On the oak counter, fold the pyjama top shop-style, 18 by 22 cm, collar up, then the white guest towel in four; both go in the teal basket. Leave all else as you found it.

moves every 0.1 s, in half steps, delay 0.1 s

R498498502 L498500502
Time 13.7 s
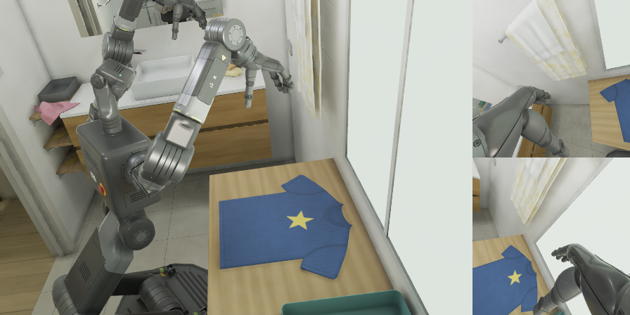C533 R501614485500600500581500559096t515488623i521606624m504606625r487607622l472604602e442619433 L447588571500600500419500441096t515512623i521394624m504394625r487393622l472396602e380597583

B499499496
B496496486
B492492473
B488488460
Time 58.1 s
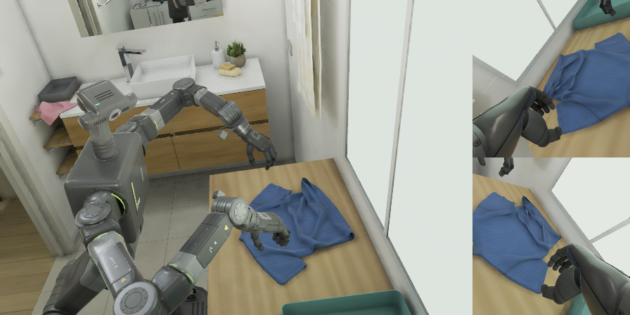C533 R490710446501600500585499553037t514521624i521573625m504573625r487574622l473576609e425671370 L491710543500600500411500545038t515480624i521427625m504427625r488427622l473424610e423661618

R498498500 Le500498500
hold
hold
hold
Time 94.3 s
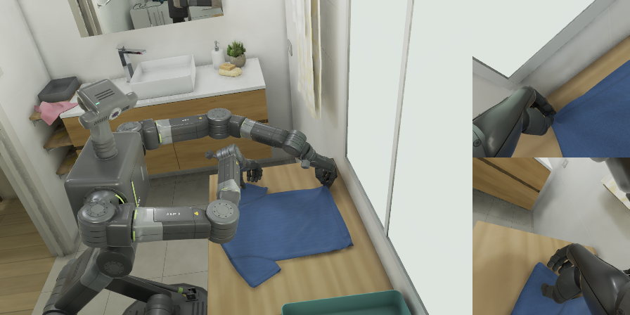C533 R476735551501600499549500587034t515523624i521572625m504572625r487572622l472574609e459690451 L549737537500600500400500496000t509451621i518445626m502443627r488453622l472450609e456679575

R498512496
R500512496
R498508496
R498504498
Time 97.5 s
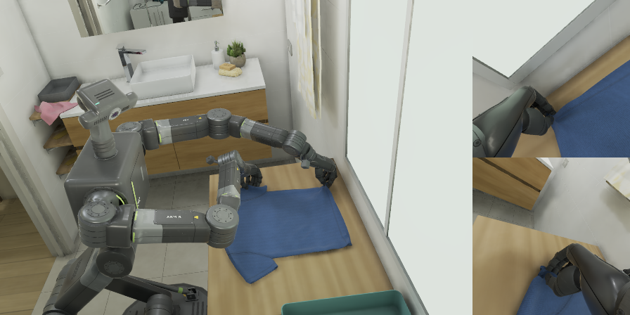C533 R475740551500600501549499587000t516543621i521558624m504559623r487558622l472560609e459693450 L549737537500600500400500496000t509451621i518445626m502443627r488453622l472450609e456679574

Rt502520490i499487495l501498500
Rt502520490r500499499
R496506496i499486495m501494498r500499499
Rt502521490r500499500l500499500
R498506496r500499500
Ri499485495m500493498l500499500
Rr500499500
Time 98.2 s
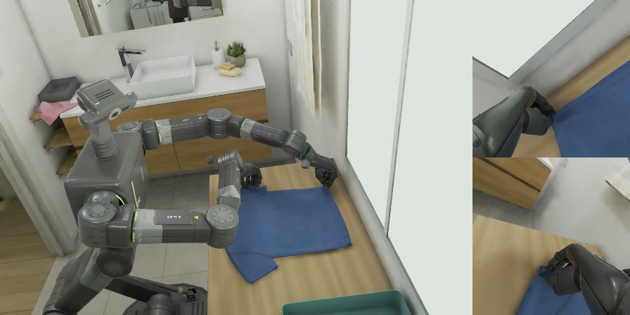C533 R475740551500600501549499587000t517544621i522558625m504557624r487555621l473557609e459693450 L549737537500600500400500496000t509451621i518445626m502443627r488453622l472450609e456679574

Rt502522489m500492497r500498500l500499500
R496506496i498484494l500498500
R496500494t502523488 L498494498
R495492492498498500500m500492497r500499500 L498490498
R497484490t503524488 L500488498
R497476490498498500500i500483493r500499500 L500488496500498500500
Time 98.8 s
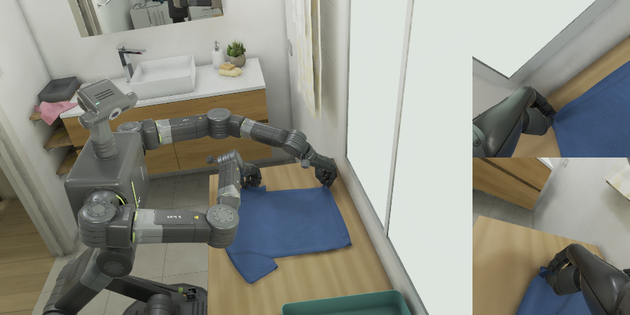C533 R475739550500600500549500587000t516544622i520558625m504556624r487553622l473555609e459693450 L549736537500600500400500496000t509451621i518445626m502443627r488453622l472450609e456678575

R497472488500496500500 L498486494
R497472488500496500500r500499500l500499500 L498486494
R497472486500496500500m501492497 L498486494
R497474484498494500500 L499486492
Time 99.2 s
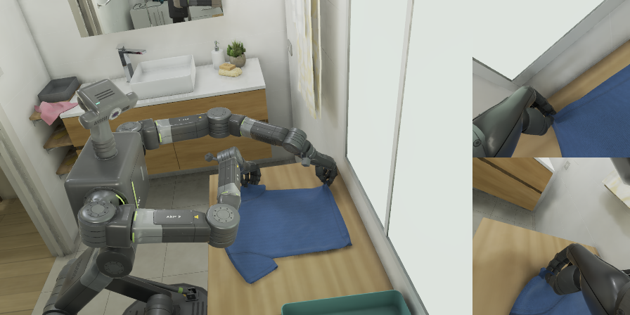C533 R475734548500600500547500588000t516544622i520558625m504556624r487552622l473554609e460691448 L549734537500600500400500495000t509451621i518445626m502443627r488453622l472450609e456677574

R498474480500492500500 L499486492500500498500
R498472478500492500500 L499486490
R498472474500490500500i500482493 L499486488
R498472470500488500500 L499484486
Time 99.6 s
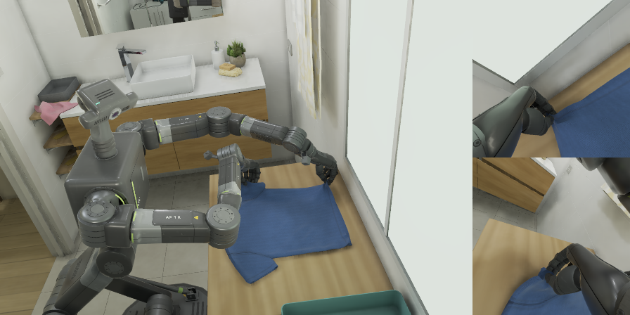C533 R475729545500600499542501591000t516544622i520558625m504556625r487552622l472554609e461688444 L550732535500600500400500495000t509451621i518445626m502443627r488453622l472450609e456676574

R497472466500484502500 L501484484
R497472460500482502500t503525487r500499500 L500484480
R498472456500480500500 L500486478
R498474454500478500500e501486458 L500488478
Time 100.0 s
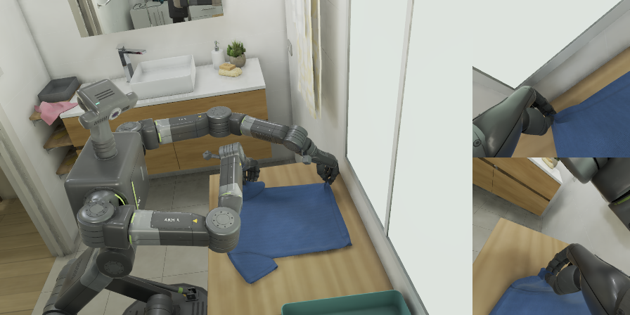C533 R474724538499600499532501595000t516544622i520557625m504556625r487552622l472554609e461686438 L550729532500600500400500495000t509451621i518445626m502443627r488453622l472450609e457675571

R498480452500476500500m500492496 L500488474
R498484452500476500500 L498490474
R498492452500478500500 L498494476
R498500452500480502500 L500498476
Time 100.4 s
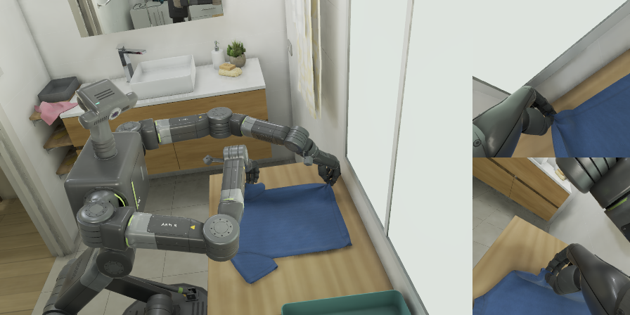C533 R474720529500600500516500599000t516544622i520558625m504555625r487551622l472554609e461684429 L551727527500600500400500495000t509451621i518445626m502443627r488453622l472450609e458674568

R498508452500480502500 L500500476
R498512452500478500500 L498504476
R498516452500478500500 L498506476
R498518454498480500500 L498506478
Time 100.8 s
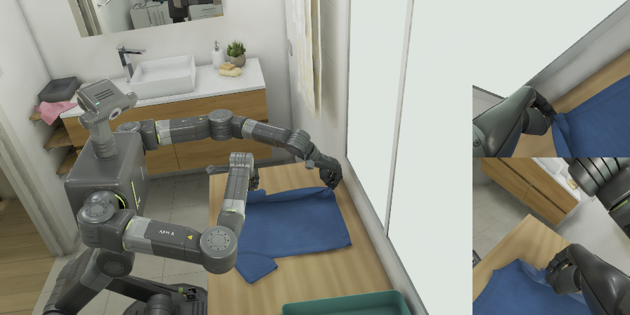C533 R474721519500600500501500600000t516544622i520558625m504555624r487551622l472554609e459686420 L551728522500600500400500495000t509451621i518445626m502443627r488453622l472450609e459675564

R501520458498482500500 L498506478
R499520462500482500500 L499506482
R499520466500484502500 L499508482
R500518470500488500500 L499508484
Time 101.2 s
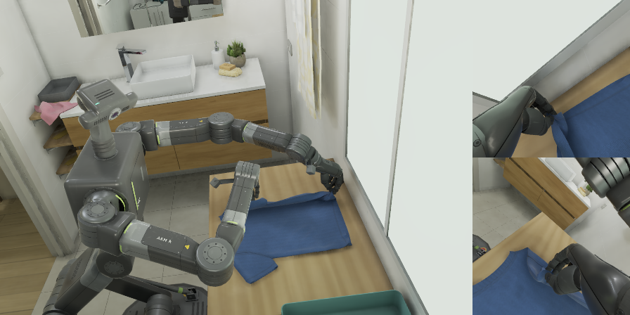C533 R474725510500600499487501599000t516544622i520558625m504555624r487551622l472554609e456690414 L551730518500600500400500495000t509451621i518445626m502443627r488453622l472450609e459676560

R500520474500490500500 L499508486
R500522476498490500500 L497508488
R500520478498490500500e495504488 L497508490
R499518482500492500500l500499500e495504488 L497508492
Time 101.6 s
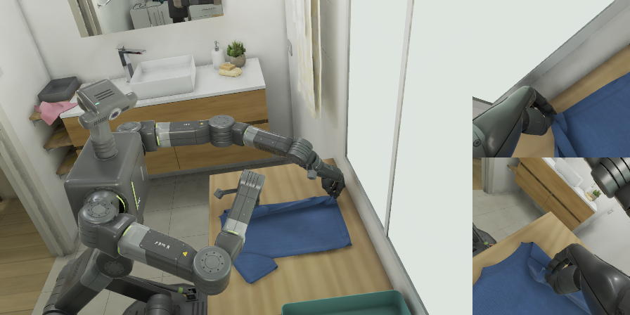C533 R475730504500600499479501598000t516544622i520558625m504555624r487551622l472554609e454692410 L551732515500600500400500495000t509451621i518445626m502443627r488453622l472450609e459677557

R499518484500492500500 L495510492
R499518486500494500500 L495510492
R499518488500494500500 L496510494
R499516492500496500500 L498506496
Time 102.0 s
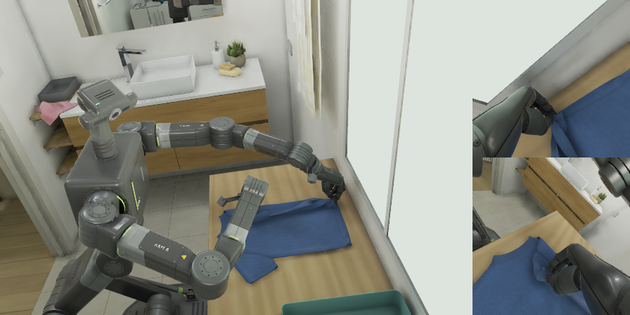C533 R475734500500600499473501596000t516544622i520558625m504555624r487551622l472553609e453693408 L551734513500600500400500495000t509451621i518445626m502443627r488453622l472450609e459678555

R498508496 L498502498
R498502498
L496498502
hold
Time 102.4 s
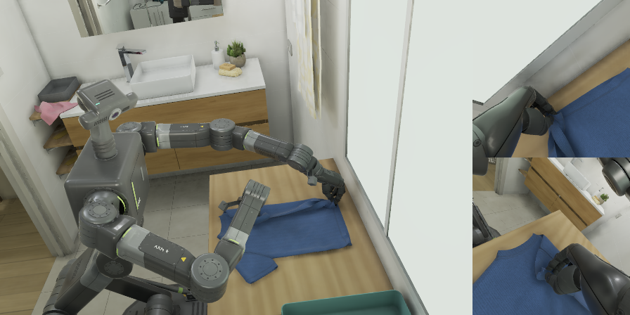C533 R475737499499600499471501596000t516544622i520558625m504555624r487551622l472553609e452695408 L551736512500600500400500495000t509451621i518445626m502443627r488453622l472450609e459679554

hold
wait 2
R498498502 L496498502
hold
hold
